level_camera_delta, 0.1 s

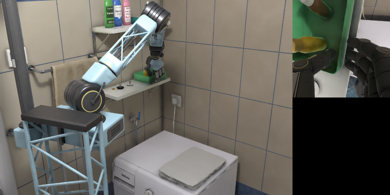R 33 565 1975, -7 89 46, 77 34 -54, 21, tips 0 -23 175, 30 21 178, 0 21 178, -30 21 178. Camera 1083, -1 34 94, 100 3 0

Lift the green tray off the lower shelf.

R500503500500500500493t500504500i500496500m500496500r500496500
